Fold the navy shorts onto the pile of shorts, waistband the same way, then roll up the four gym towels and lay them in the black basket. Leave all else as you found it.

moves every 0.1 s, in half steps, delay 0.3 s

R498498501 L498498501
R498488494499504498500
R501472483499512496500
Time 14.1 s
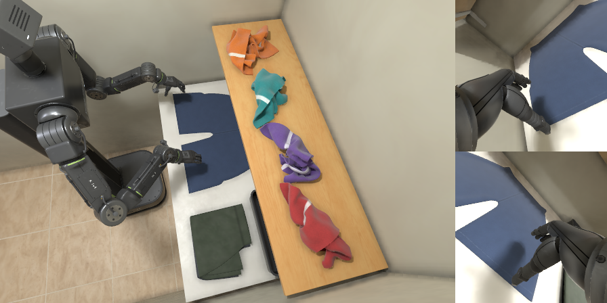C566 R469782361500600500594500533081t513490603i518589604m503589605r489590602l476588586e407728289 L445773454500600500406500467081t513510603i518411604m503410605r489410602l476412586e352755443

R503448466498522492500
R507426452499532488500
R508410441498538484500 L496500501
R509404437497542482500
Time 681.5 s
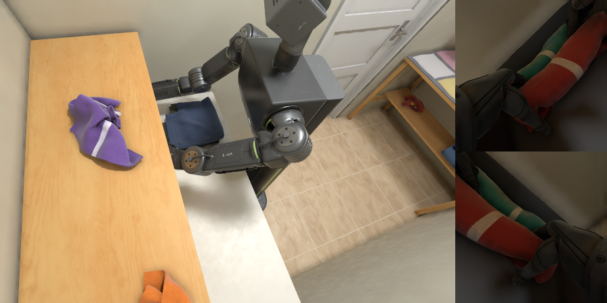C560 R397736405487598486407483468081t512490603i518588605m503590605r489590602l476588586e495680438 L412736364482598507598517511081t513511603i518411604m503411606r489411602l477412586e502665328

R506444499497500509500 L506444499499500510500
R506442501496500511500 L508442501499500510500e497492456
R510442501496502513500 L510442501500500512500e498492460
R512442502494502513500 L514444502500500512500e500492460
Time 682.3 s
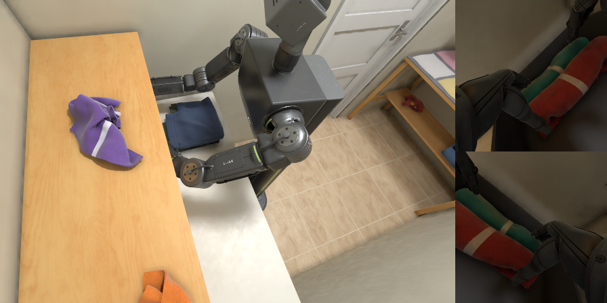C560 R398722405478596483408474469081t512490603i518588605m503590605r489590602l476588586e500683443 L413722365473596506596526511081t513511603i518411604m503411606r489410602l477412586e502664315

R527452508495500509500 L527454508499500510500
R527458508497500507500 L527460508499500508500
R525470506499500506500 L523468507499500506500
R519476505 L519476505
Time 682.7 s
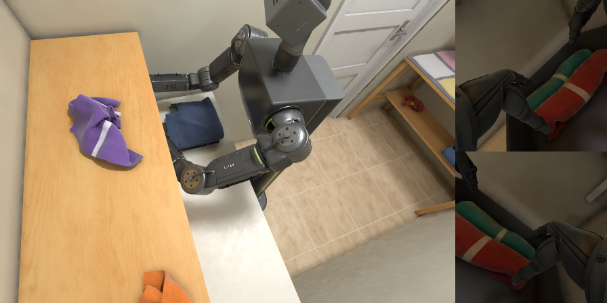C560 R401714406472594481410467470081t512490603i518588605m503590605r489590602l476588586e505685446 L416714366466594505594533511081t513511603i518411604m503411606r489410602l477412586e503664310

L512486502
L508494501
hold
hold
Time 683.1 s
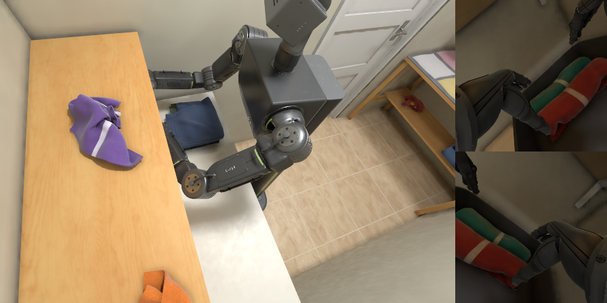C560 R405708408468593480412463471081t512490603i518588605m503590605r489590602l476588586e509686449 L420708367462593505592537511081t513511603i518411604m503411606r489410602l477412586e504664307

hold
B495503501
B486509504
B476516507
B466523510
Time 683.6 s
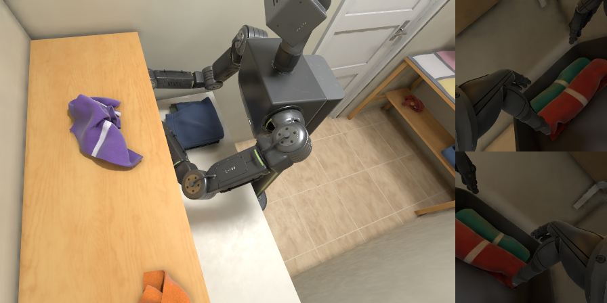C560 R405707408468593480412463471081t512490603i518588605m503590605r489590602l476588586e509686449 L420707367462593505592537511081t513511603i518411604m503411606r489410602l477412586e504664307

R511492494 B458528512
B451532514
B446535515
B443537516
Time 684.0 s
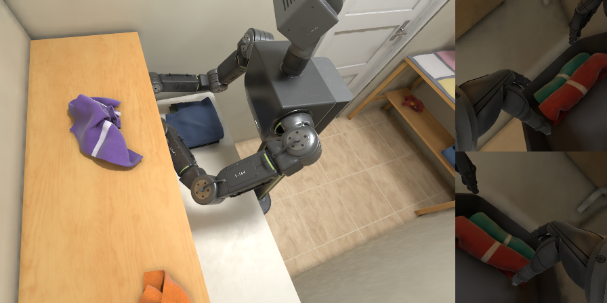C560 R414708401468593479412463469081t512490603i518588605m503590605r489590602l476588586e518686445 L430708361463593504592537513081t513511603i518411604m503411606r489410602l477412586e515664301

B443537516
B444536516
B447534515
B452531513
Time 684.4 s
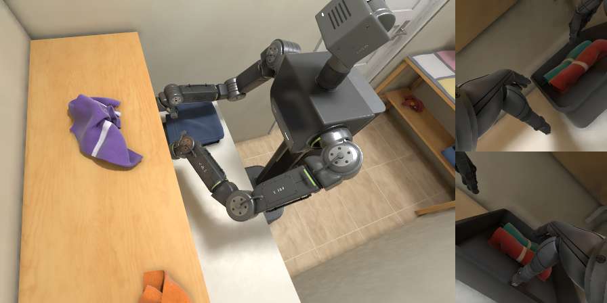C560 R439707386469593478414463466081t512490603i518588605m503590605r489590602l476588586e540686434 L456707346462593502591537517081t513511603i518411604m503411606r489410602l477412586e543664291

R500500500498500500500 B460527511
B468521509
B477515507
B487508504
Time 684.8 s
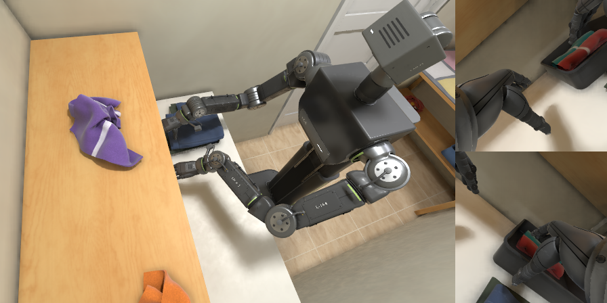C560 R464707371470593477415463462081t512490603i518588605m503590605r489590602l476588586e562686423 L482707332462592501591537520081t513511603i518411604m503411606r489410602l477412586e571664281

hold
hold
hold
hold
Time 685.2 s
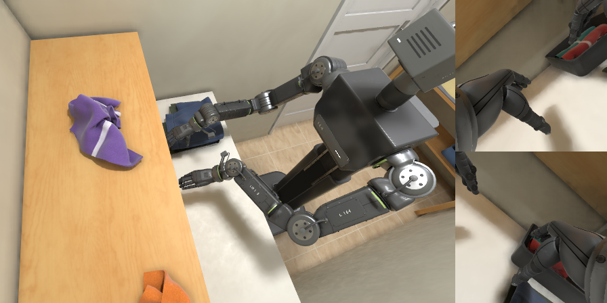C560 R475707364470592476416463461081t512490603i518588605m503590605r489590602l476588586e573686419 L495707326462592500590537522081t513511603i518411604m503411606r489410602l477412586e585664277

hold
hold
hold
hold
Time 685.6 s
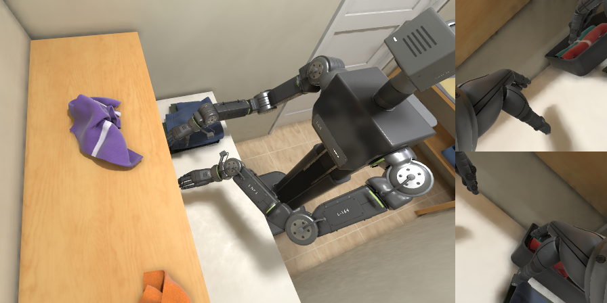C560 R474708365471592475416463461081t512490603i518588605m503590605r489590602l476588586e573686419 L494708327462593500590537522081t513511603i518411604m503411606r489410602l477412586e585664277

hold
R502490500e498490498 L502490500e500492500
R504474499e498476498 L504474499e500476500
R504454499e498458498 L504456497e500458500
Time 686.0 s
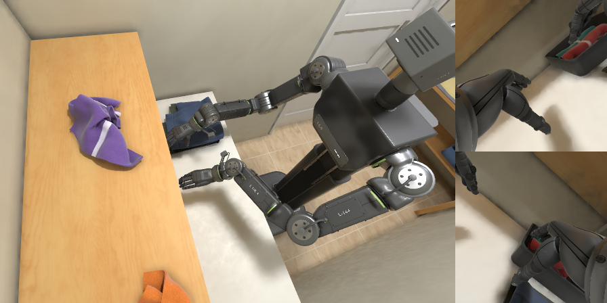C560 R475707365470592475416463461081t512490603i518588605m503590605r489590602l476588586e573686419 L494707326462593500590537522081t513511603i518411604m503411606r489410602l477412586e585664277

R504438499e496446499 L504440497e498446498
R504432499e496442499 L504432499e498440498
R502434500e496442499 L502432500e498440500
R502436500e496442499 L502436500e498442500
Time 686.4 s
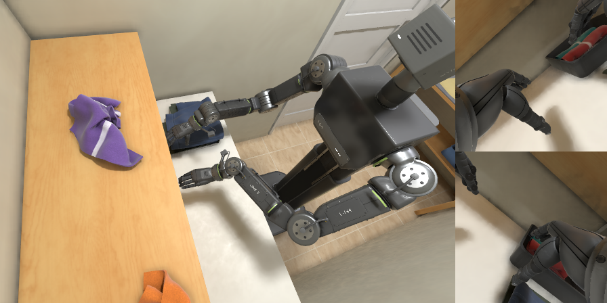C560 R475704365470592475416463461081t512490603i518588605m503590605r489590602l476588586e573683419 L494704326462593500590537522081t513511603i518411604m503411606r489410602l477412586e585661277

R502440498e496442499 L502440498e498444502
R502442498e498444498 L502444500e498444502
R504446497e498444498 L504446497e498444502
R504450499e500444498 L504450499e501446504
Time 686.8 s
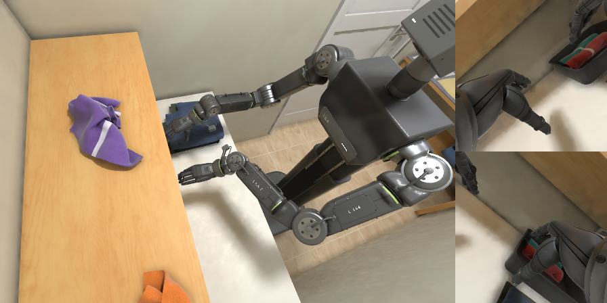C560 R475694365470592475416463461081t512490603i518588605m503590605r489590602l476588586e573674419 L494694326462593500590537522081t513511603i518411604m503411606r489410602l477412586e585652276

R504460499e501450496 L504460499e501452504
Re499466496
hold
hold
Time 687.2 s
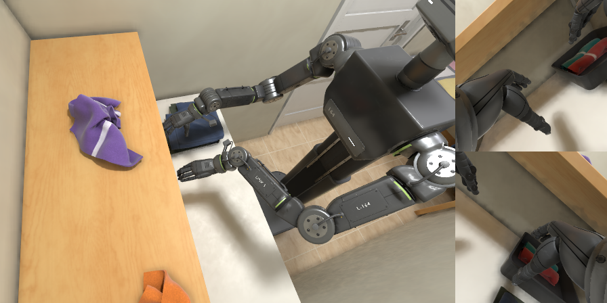C560 R475685365470592475416463461081t512490603i518588605m503590605r489590602l476588586e573665419 L494685326462593500590537522081t513511603i518411604m503411606r489410602l477412586e585643276

L502498498
hold
hold
hold
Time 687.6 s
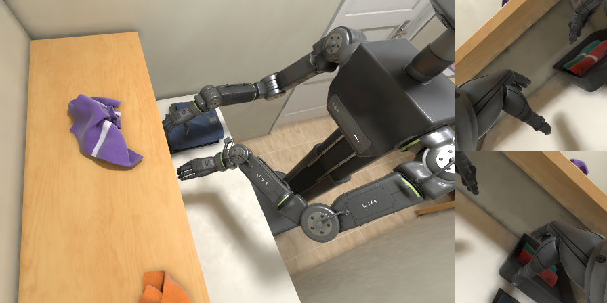C560 R475683365471592475416463461081t512490603i518588605m503590605r489590602l476588586e573661419 L495683327462593500590537522081t513511603i518411604m503411606r489410602l477412586e585639277

Rm500498500
Ri498501499m500484498r500489501l500497502
Ri496501499m500460486r501461494l502480506
Ri496502499m501452466r502449474l505453495
Ri497503499m502466462r502459458l506449472
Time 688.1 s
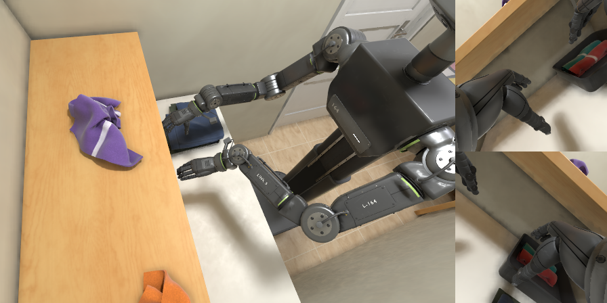C560 R475682365470592475416463461081t512490603i518588605m503588605r489590602l476588586e573661419 L494683326462593500590537522081t513511603i518411604m503411606r489410602l477412586e585639277

Rm502486472r502481461l504468461
Rm501497488r501496479l501492471
Rl500500487
Rt500501500i500499500r500500497l500500495
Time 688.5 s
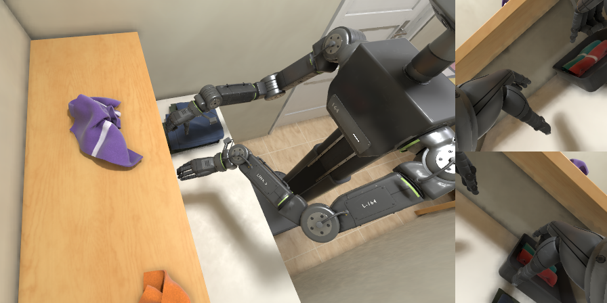C560 R475682365470592475416463461061t512490603i513588604m505538570r491535570l482535572e573661419 L494683326462593500590537522081t513511603i518411604m503411606r489410602l477412586e585639277

R516492496500502502500t500506501i500494501 L509498495
R533482493500504502500t500511501i500489501 L519498489500500502500
R559464487501508506500t500515501i500485501 L531500479498500502500
R578446480501510508500t500513500i500486500 L544502469499502504500
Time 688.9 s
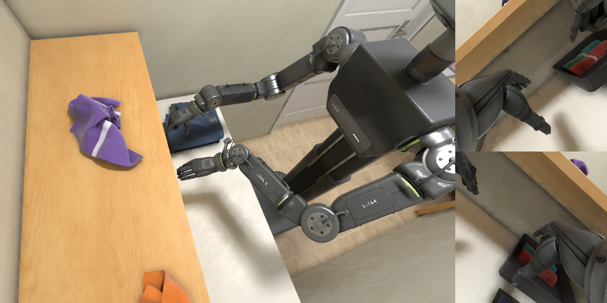C560 R475682365470592475416463461059t512491604i513588604m505536563r492533556l482532551e573661419 L494683326462593500590537522081t513511603i518411604m503411606r489410602l477412586e585639277

R583430473501512508500t500511500i500493500 L553502462497502505500
R576418466503514508500t500505500i500495500 L558502457497502507500
R559408461503510508500t500507500i500493500m500500499 L560502455497502507500
R542400457505506503500t500499500i500499500 L560502453497502507500e546504445
